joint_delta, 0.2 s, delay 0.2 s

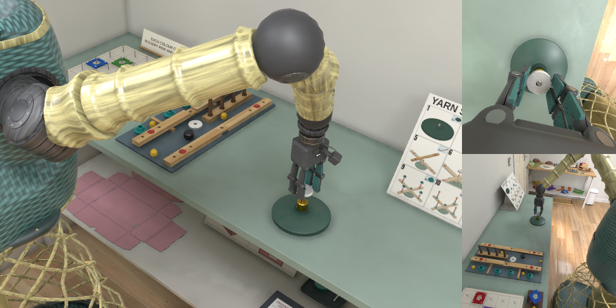R joints 134 45 16 113 -70 -45 -51, 651 -385 107, -1 0 -100, -100 0 1, 42. Torso joints 688. Base. Camera -237 -1224 1109, 49 63 -60, 80 -60 2

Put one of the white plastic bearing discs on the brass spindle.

R495498499499498505501490 B500500500
